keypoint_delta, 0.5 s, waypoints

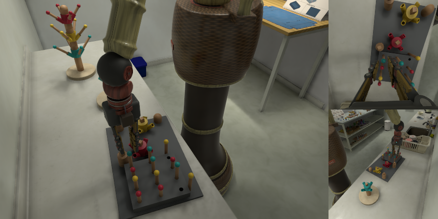R -119 553 472, 0 100 0, 88 0 47, 29. Base. Camera 697, 0 65 76, 100 1 0

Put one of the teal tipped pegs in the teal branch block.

R503560501495499495495501495 B500500500
